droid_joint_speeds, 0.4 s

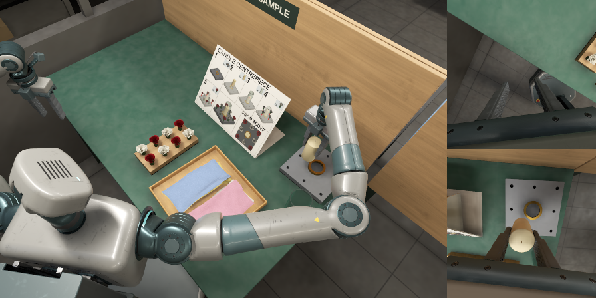R joints 128 79 -114 90 -83 103 -127, 494 -632 182, 0 0 -100, -69 -72 0, 49. L joints 109 61 -82 120 -69 106 -117, 468 325 239, 0 0 -100, -1 -100 0, 61. Torso joints 593. Base. Camera -130 -382 1078, 54 7 -84, 14 -99 1

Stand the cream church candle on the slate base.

[-0.02, -0.01, 0.01, -0.05, 0.01, 0.00, -0.04, 0.69, 0.00, 0.00, 0.00, 0.00, 0.00, 0.00, 0.00, 0.52, 0.000, 0.000, 0.000, 0.000]
